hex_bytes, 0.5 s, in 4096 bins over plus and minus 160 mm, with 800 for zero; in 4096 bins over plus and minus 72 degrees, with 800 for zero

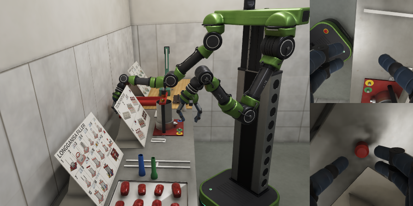R -299 710 1736, 0 100 0, 78 0 63, 34, tips 0 -26 146, 12 25 147, -12 25 147. L 148 533 1156, 2 100 2, -99 2 10, 46, tips 0 32 145, 12 -31 147, -12 -31 147. Base. Camera 1567, -2 36 93, 100 5 0

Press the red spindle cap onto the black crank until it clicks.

7FD7F094C800800800BB2800800800800800800800800800800800800800800800A21800800800800800800800800800800800800
